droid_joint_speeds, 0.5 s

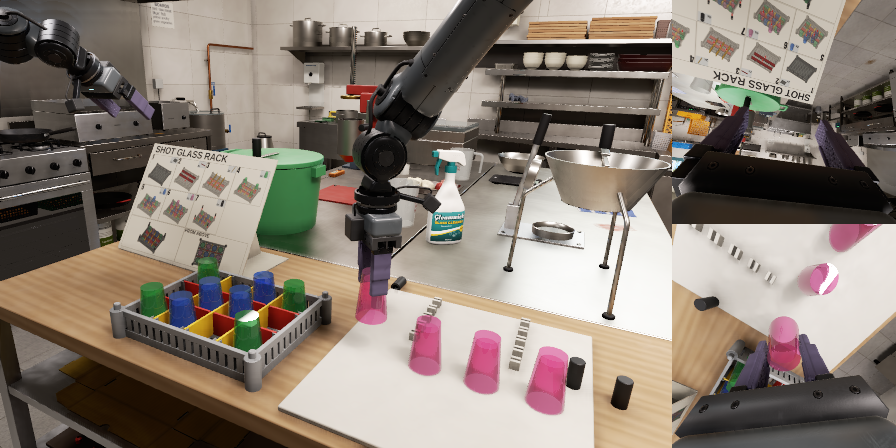R joints 56 68 -112 113 -41 -30 -6, 254 -350 988, 1 0 -100, -77 -64 0, 42. L joints -29 56 -2 137 -12 -53 66, 423 309 1216, 77 0 -64, 0 100 0, 94. Torso joints 716. Base. Camera -406 -550 1307, 88 36 -31, 38 -92 3

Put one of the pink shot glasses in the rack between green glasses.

[0.08, -0.50, 0.04, 0.24, -0.47, -0.27, 0.82, 0.70, 0.00, 0.00, 0.00, 0.00, -0.01, 0.00, 0.01, 0.00, -0.001, 0.000, 0.000, 0.000]
